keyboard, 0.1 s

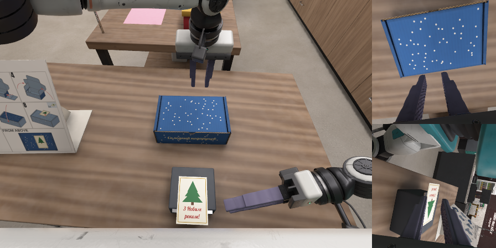R 105 434 76, -90 41 -12, -40 -91 -5, 28. L 44 368 418, 1 98 21, -100 0 4, 30. Base. Head 0 55. Camera 551, 0 82 57, 100 0 0

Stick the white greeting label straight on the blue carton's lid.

R> a3 f5 s3 j2
